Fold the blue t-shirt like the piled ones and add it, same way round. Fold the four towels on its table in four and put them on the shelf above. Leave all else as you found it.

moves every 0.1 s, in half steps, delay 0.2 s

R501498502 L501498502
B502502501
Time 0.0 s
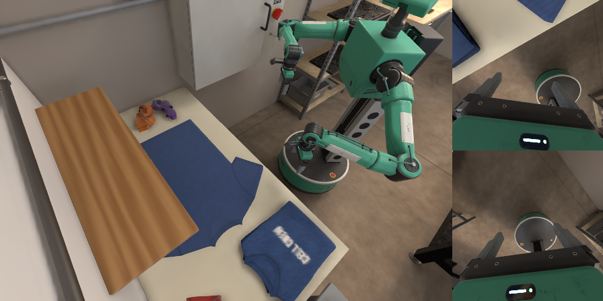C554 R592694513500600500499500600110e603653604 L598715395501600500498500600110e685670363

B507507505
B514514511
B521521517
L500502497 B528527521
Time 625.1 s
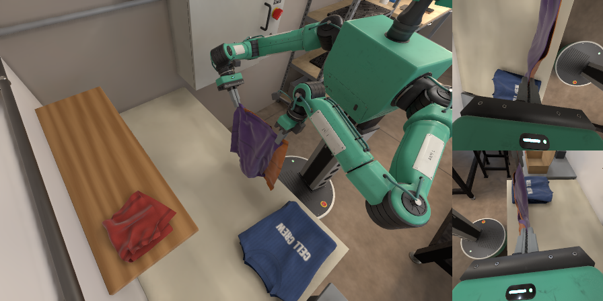C554 R520652422536565433424479439002e543649535 L558653375481598491576520561003e612616300

L506498495500500503500
R501498504
L506500498
hold
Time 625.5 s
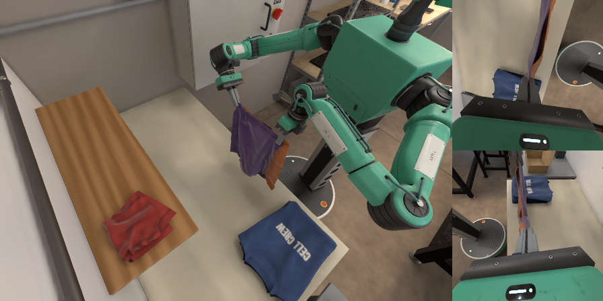C554 R519652422536565433424479438002e543649535 L558653374480598491576521561003e613616299

hold
L502498499
hold
hold
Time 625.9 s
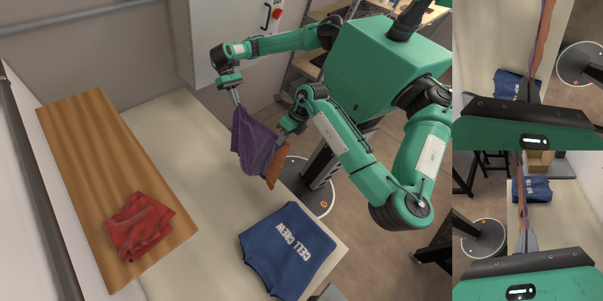C554 R519652423536565433424479439002e543649535 L558653374480598491576521561003e613616299

hold
hold
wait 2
B500501498
B498507490
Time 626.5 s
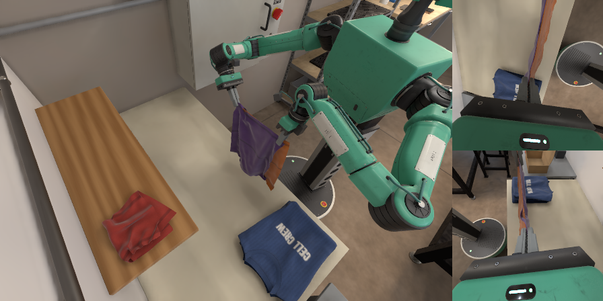C554 R519652423536565433424479439002e543649535 L558653374480598491576521561003e613616299

B496515477
B493524464
L508496497500500500500 B492533452
L506498495 B490540441
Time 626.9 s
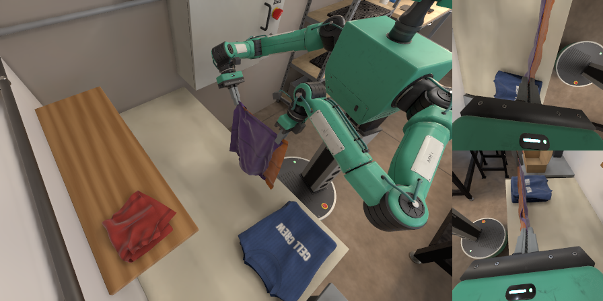C554 R522652427532565431420479443002e552649538 L558653376480598492580521556003e608616298

B489545432
L502500499 B489549427
B489551424
B488551423
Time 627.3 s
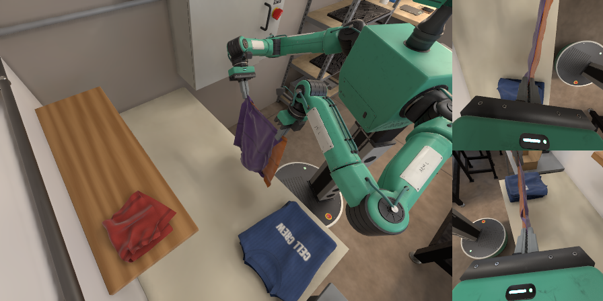C554 R533652439518565427411479460002e583649541 L558653382479598496589521540003e592616295

B489549427
B489546431
B490541438
B491534448
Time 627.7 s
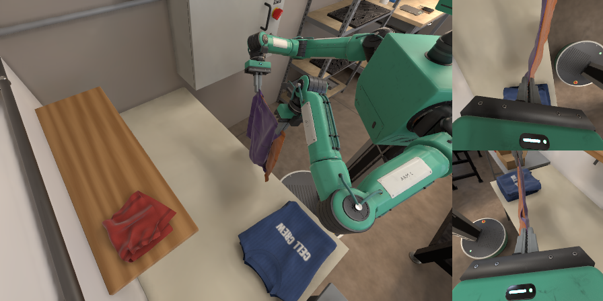C554 R547652449502565424404479480002e619649539 L559653388478598501596521520003e574616297

B493527459
B495519472
B498510486
hold
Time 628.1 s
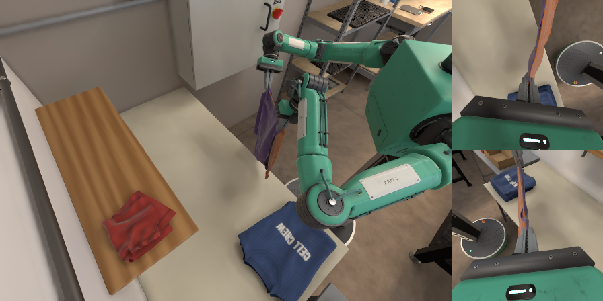C554 R556652454492566425402479492003e639649533 L561653392479598504597521507003e563616299

hold
hold
hold
hold
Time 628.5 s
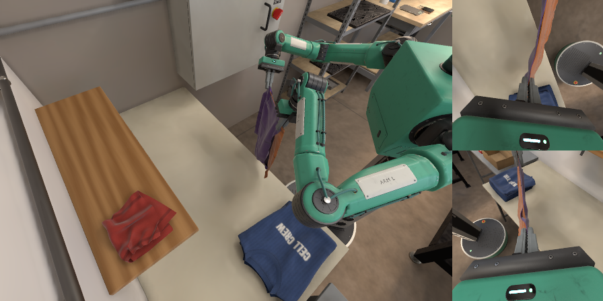C554 R556652455492565425402480493003e640649533 L560653392479598504598521507003e563616300

hold
hold
hold
hold
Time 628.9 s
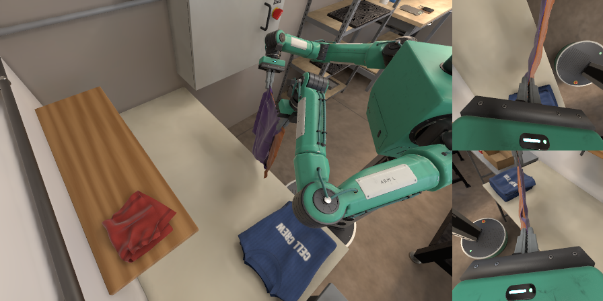C554 R556652454492565425402479493003e640649533 L561653392479598504598521507003e563616300

hold
hold
R511498477500510500500 L494500485500508500500
R520498459502518499500 L486500473500518500500
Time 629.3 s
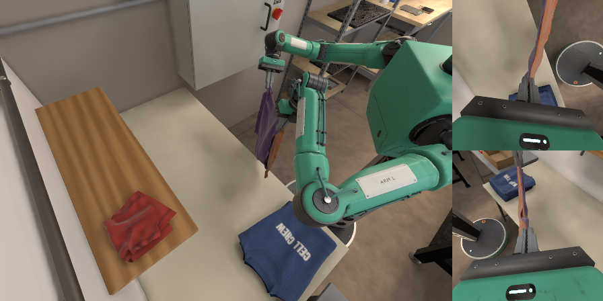C554 R556652454492565425402479493003e640649533 L561653392479598504598521507003e563616300

R524496448502522499500 L483500466500522497500
R523496446500522497500 L481500464499522498500
R524498448500522497500 L481502467499522498500
R522498452500522497500 L481502470499522498500
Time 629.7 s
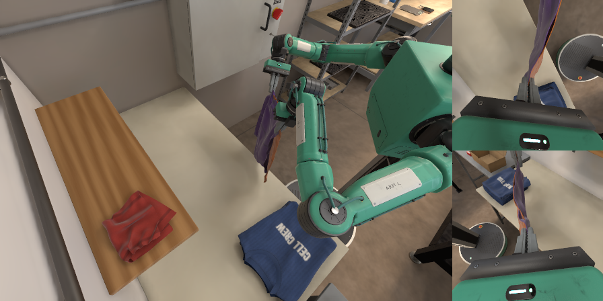C554 R560652445482566428402481507003e642650534 L557653386481598507598520493003e566616291

R522498452502522499500 L481502470500522500500
R523498449502520499500 L482500468500522500500
R524496448500520497500 L483500466500522497500
R524498451500522497500 L482500468500520497500
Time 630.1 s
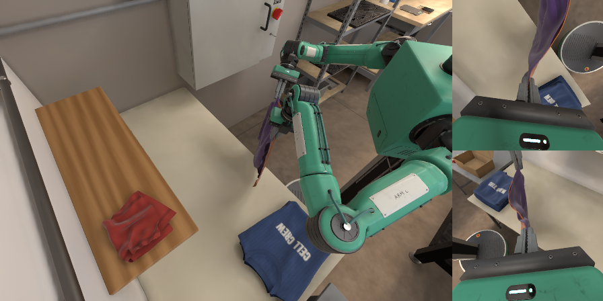C554 R565652435471568432404482523003e641652532 L552654380483598509595519477003e570616283

R522498452502522499500 L481502470500520500500
R522498452502522499500 L481502470500522500500
R524498451502522496500 L482500468499522498500
R524498451502520496500 L482500468499520498500
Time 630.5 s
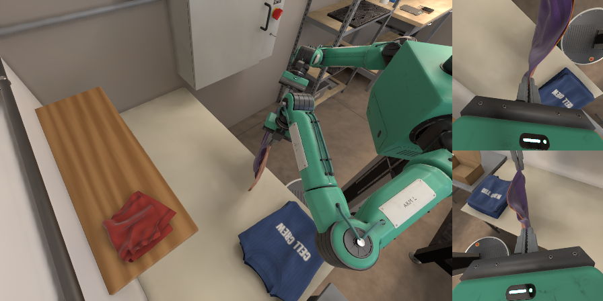C554 R569652424462569438409483538003e636655528 L548655373486598512591518462003e574617277

R522498452500520497500 L483502470499520498500
R522498452502522499500 L483502470499522498500
R524498451502522499500 L481500470500522500500
R524496451500522497500 L481500470500522500500
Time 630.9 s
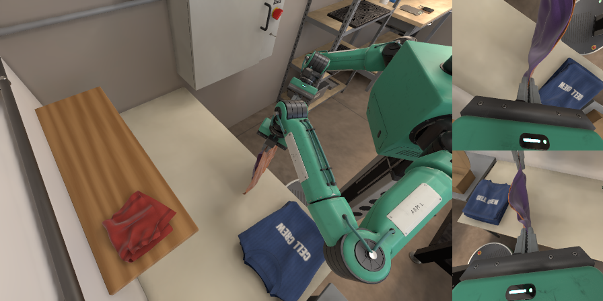C554 R574652414454571446416485552003e628659519 L544655366490599513584516448003e577616272

R523498454502522496500 L483500470499522498500
R523498454503522498500 L482500468499520498500
R522498452502522499500 L482500471499520498500
R524498451500522497500 L482500471499522498500
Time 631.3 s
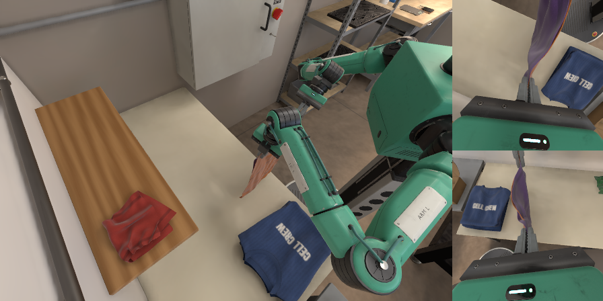C554 R578652403447572455425485565003e617662505 L539656359493599515574515435003e581616268

R523498454500522497500 L482500471499522498500e507494490
R521498458502520499500 L485500472500520500500e509494489
R516498474502512499500 L491500484500512500500
hold
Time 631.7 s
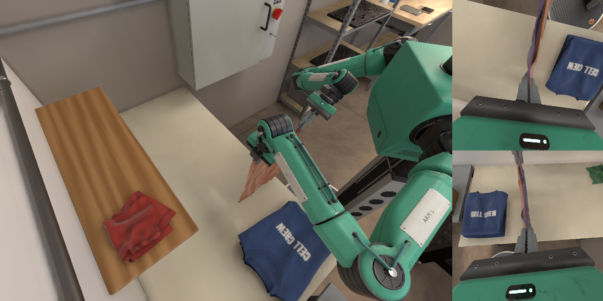C554 R582652393442573465436486576003e609665488 L535656353497599515563514424003e583615265

hold
L502496503
hold
hold
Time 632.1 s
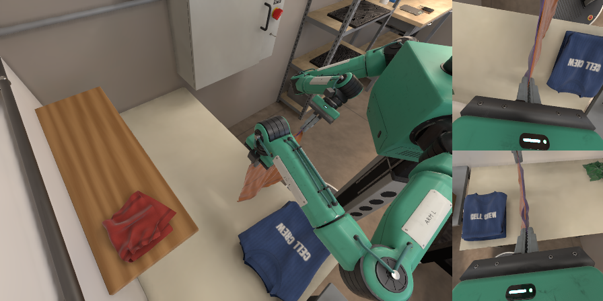C554 R583652392441574466438486577003e608665486 L534656353497599515562514423003e583615265

hold
hold
hold
hold
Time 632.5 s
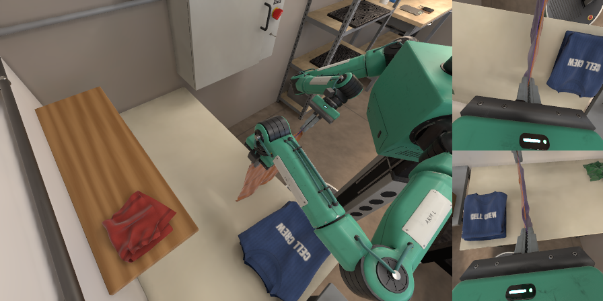C554 R583652391441574466438486577003e608665485 L534656352497599515562514423003e583615265

hold
hold
hold
hold
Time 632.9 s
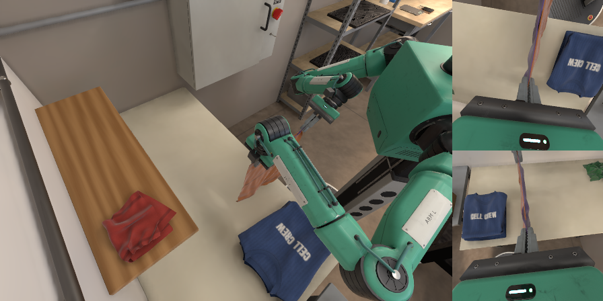C554 R583652392441574466438486577003e608665485 L534656352497599515562514423003e583615265

hold
hold
hold
hold
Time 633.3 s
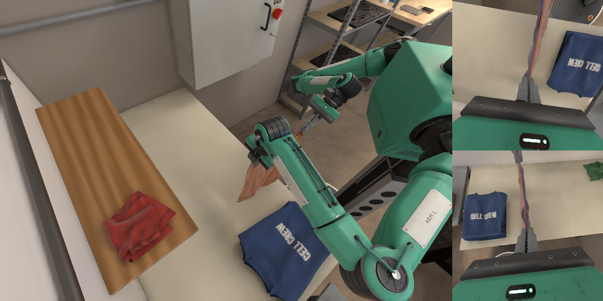C554 R583652392441574466438486577003e608665485 L534656352497599515562514423003e583615265

hold
hold
hold
hold
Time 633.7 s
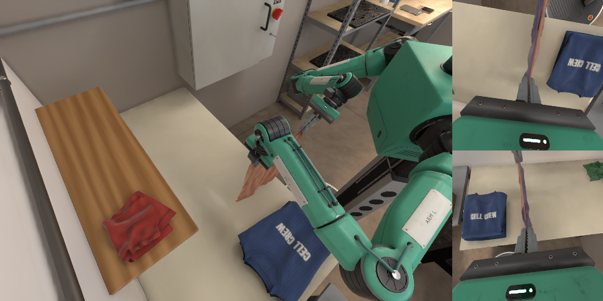C554 R583652392441574466438486577003e608665485 L534656352497599515562514423003e583615265

hold
hold
hold
hold
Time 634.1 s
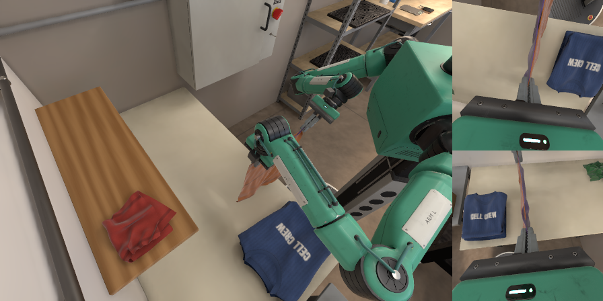C554 R583652392441574466438486577003e608665485 L534656352497599515562514423003e583615265

hold
hold
hold
hold
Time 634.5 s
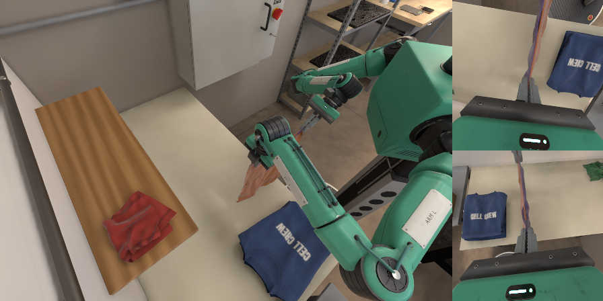C554 R583652392441574466438486577003e608665485 L534656352497599515562514423003e583615265

hold
hold
hold
hold
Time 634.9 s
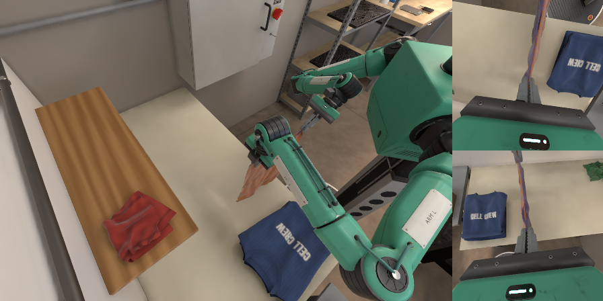C554 R583652392441574466438486577003e608665485 L534656352497599515562514423003e583615265

hold
hold
hold
R501516512 L498516511
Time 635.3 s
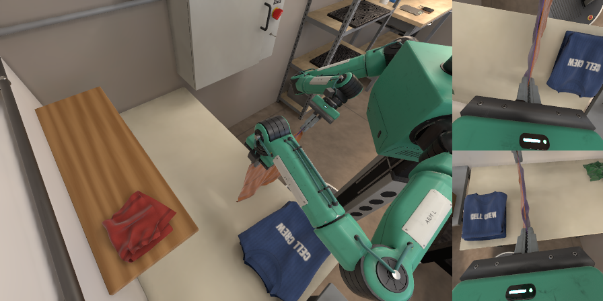C554 R583652392441574466438486577003e608665485 L534656352497599515562514423003e583615265

R498534521 L492532520
R493542527 L489540525
R489538530 L487536527
R488534531 L485534528500500503500
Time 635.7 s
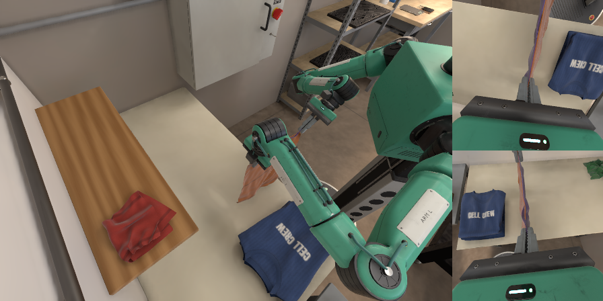C554 R581658395441574466438486577003e613667491 L533662356497599515562514423003e581618268

R483532532e533500550 L482530530
R480528534 L478526531
R478524538 L476522532
R476520539 L476520535
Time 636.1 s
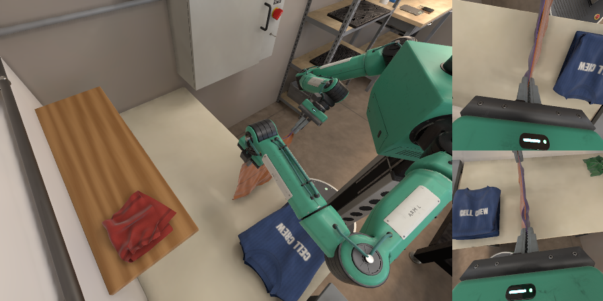C554 R577665401442574466438486577003e620668501 L529669362497599515562514423003e577621273

R476518539 L476516535
R476518539 L476516535
R475518538 L476516535
R474518539 L476518535
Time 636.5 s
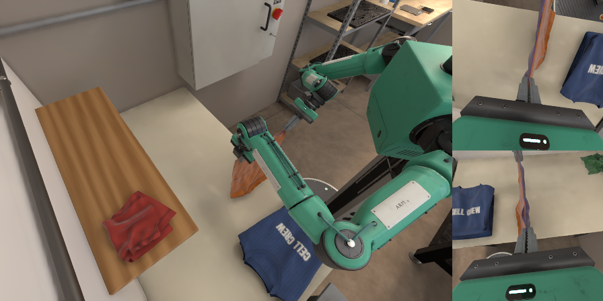C554 R572669408442574466437486577003e626667509 L523674369497599515562514423003e573624281

R475520538 L475520533
R475522538501500502500 L475522533e482506540
R475522538 L476520535502500503500e482504540
R478522538501500502500 L477520534
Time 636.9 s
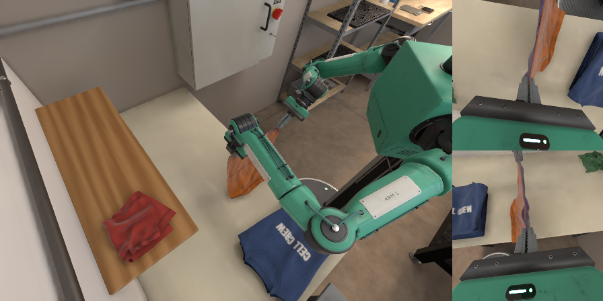C554 R565674416441574466437486577003e631665515 L517678376497599515562514423003e569626289

R478524538502502503500 L476522532502500503500
R477524536 L476522532
R476524535503500500500 L476522532502500503500
R476522535503500500500 L476522532
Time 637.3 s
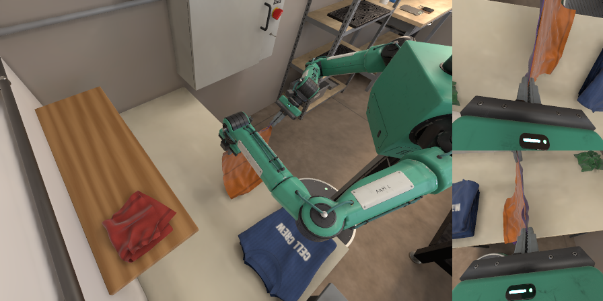C554 R560680423440573467438484577003e636664520 L512684384496598517562516423003e566628297

R477522536502500503500 L475522530502500503500
R477524536502500503500 L476522532502500503500
R477526536505500504500 L478522531504500505500
R476526535 L478524531
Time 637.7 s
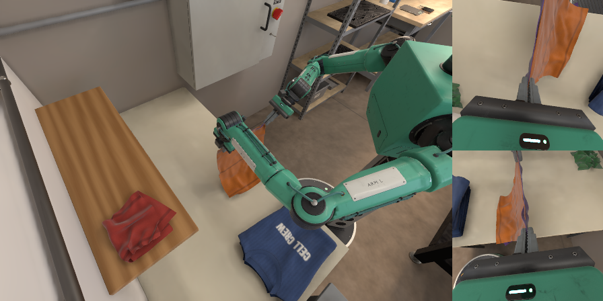C554 R554685430440573468438482576003e639663523 L506689391494598519562518423003e564631305

R477526534504500502500 L477526529504500505500
R477528536505500504500 L477526529504500505500
R477528536 L478524531504500505500
R477526534504500505500 L478522531504500505500
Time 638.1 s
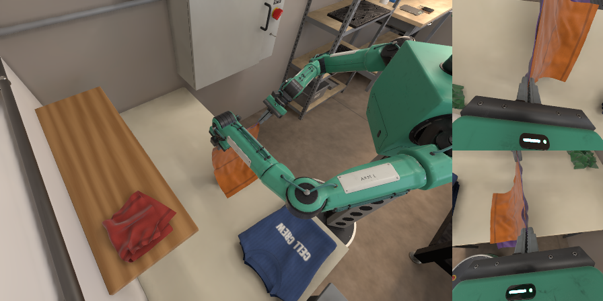C554 R549691438438573470438479576002e641662525 L501695397492597521561521424003e563634313

R477524534504500505500 L477522529504500505500
R476524535506502505500 L477524529505500504500
R476524535508502504500 L475524530506500505500
R476526535509500506500 L475524530507500507500
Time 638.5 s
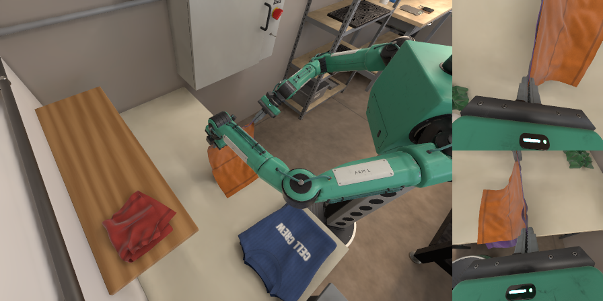C554 R543697445436572472439475575002e643662527 L495700404490597524561525424003e563636322

R474526536507500507500 L475522530509500509500
R474526536507500507500 L476522532509500509500
R476524535507500507500e497494502 L476522532507500507500
R476522535509500506500 L478522531507500507500
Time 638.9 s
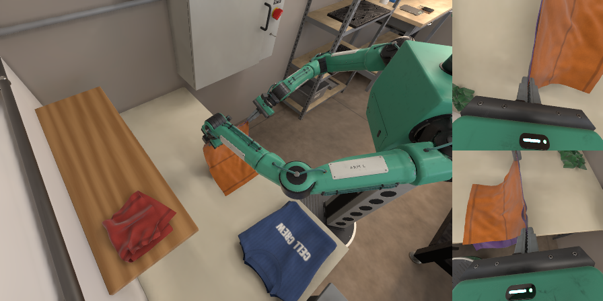C554 R537703452433570476440469574002e644662527 L489706411485594529559532426003e563639330

R477520534506500505500 L478520528507498507500
R487512519505502504500 L486510515
L497500502
L502496496
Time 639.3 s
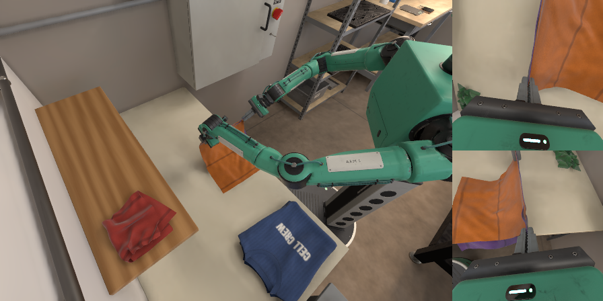C554 R533707458431569479441464572003e643661527 L485710417482593533559537428003e564641337

hold
R503498500
hold
hold
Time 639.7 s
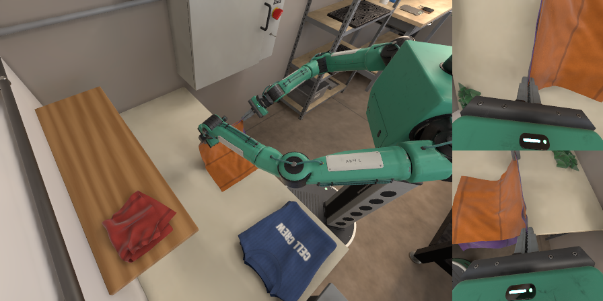C554 R532707458431569480442463572003e643661527 L485710417482593533558537428003e564641338

hold
hold
R504496495 L504496495 B501499500
R505498494 L506496491 B502499499
R507498490500498500500 L508498487 B504498499
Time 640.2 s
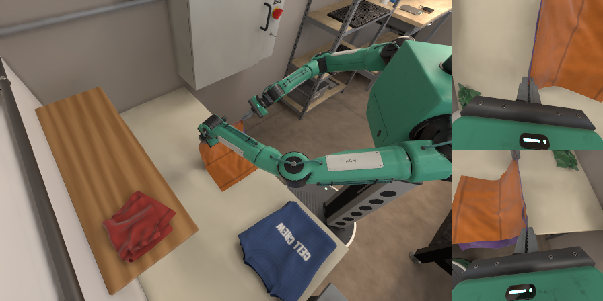C554 R533707458431569480442463572003e643661527 L485710417482592533558537428003e564641338

R509498489 L509500486 B505497498
R509498486 L510500483 B506496498
R513498483 L513498481 B507496498
R515496479 L517496476e498498470 B508495497
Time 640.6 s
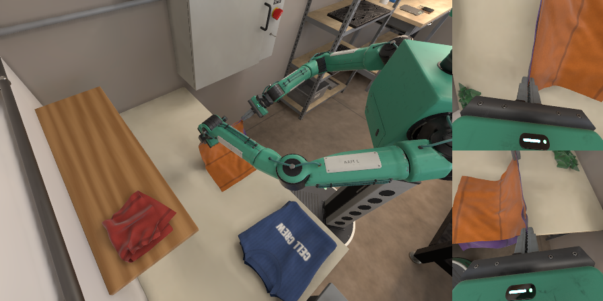C554 R532707458431569479442463572003e642662528 L485710417482593533558537428003e562642336

R516498478500498500500 L517498473500498500500 B508495497
R518498477 L517498473 B509494497
R518496474 L521498470500498500500 B511493496
R519496472 L521498468 B512493496
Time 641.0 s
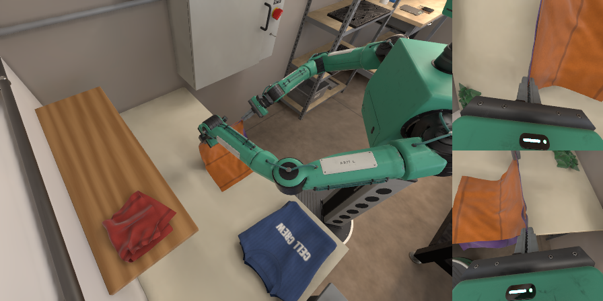C554 R533707458431569479441463572003e641664531 L485710417482592533558538428003e559642332

R519500472500498500500 L520500466500498500500 B512493496
R519500469 L521498465 B513492496
R523496466500498500500 L525496462500498500500 B514491495
R524496468 L525498462 B514491495
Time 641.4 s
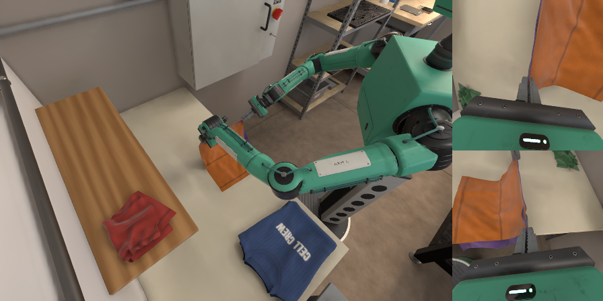C554 R533707457431569479442463572003e638666533 L485710417482592533558538428003e555643328

R524498468500498500500 L525500462500498500500 B513491495
R523498466 L525498460 B514491495
R524498465501498502500 L525496460500498500500 B515491495
R524498465 L525498460500498500500 B515491495
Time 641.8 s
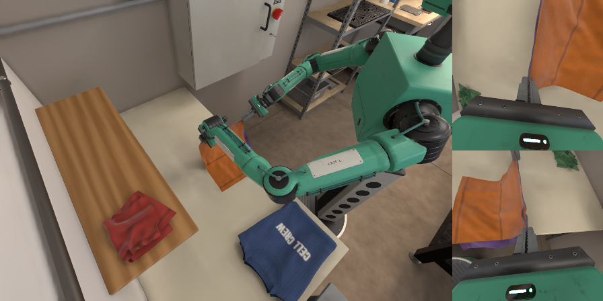C554 R533707458431569479442463572003e636669536 L486710417482593533558537427003e551644325

R523500466500498500500 L524500461500498500500 B514491495
R523498466 L524498461 B514491495
R525496467500498500500 L526496461500498500500 B514491495
R522498469 L525498462e510492463 B514492495
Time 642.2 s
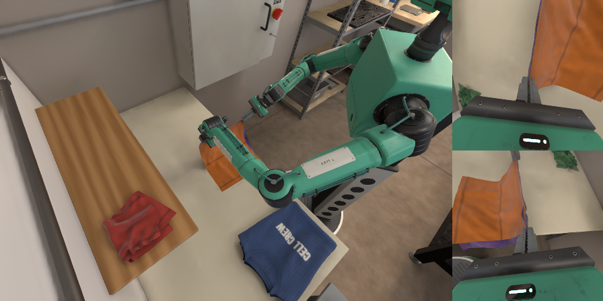C554 R533707458430569479442463572003e633673539 L485710417482593533558537427003e547644322

R521498470500498500500 L521498465500498500500 B513492496
R521496470 L521498465500498500500 B513492496
R520498473500498500500e493506490 L523498466500498500500 B512492496
R520498473 L521498468 B512493496
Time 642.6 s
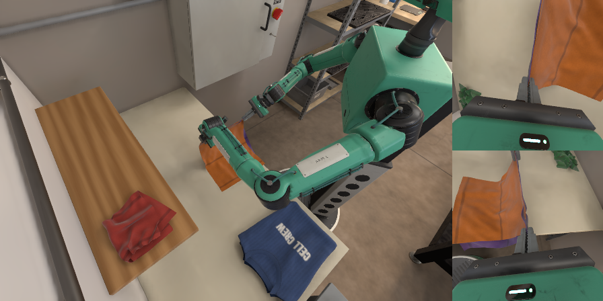C554 R533707458430569479442463572002e630675541 L486710417482592534558537428003e544642320

R518498474 L519498472498498501500 B511493496
R518498477 L517498473 B510494496
R516498481500498500500 L516498474500498500500 B508494497
R513498483 L515498479500498500500 B507495498
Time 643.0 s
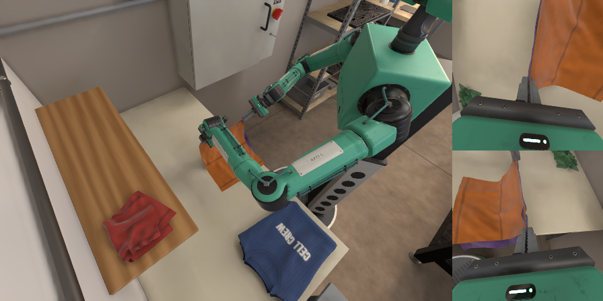C554 R533707458430569480442463573002e627677543 L485710417482593533558537427003e542642319

R513496483 L513498481 B507496498
R511498487 L511498485 B506497498
R507498490 L508500487 B505497498
R508498494 L507498490 B504498498
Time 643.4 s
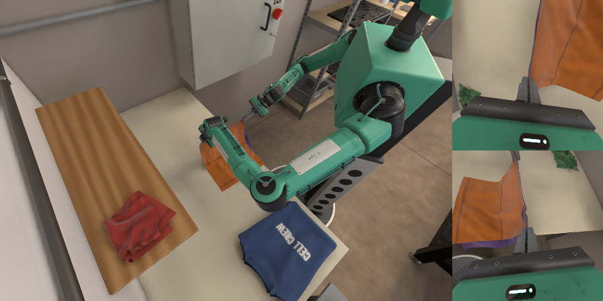C554 R533707457430569479442463572002e626679544 L486710417482593533558537427003e541641319

R509498496 L505496494 B502498499
R506498498 L505498496
L503498498
hold
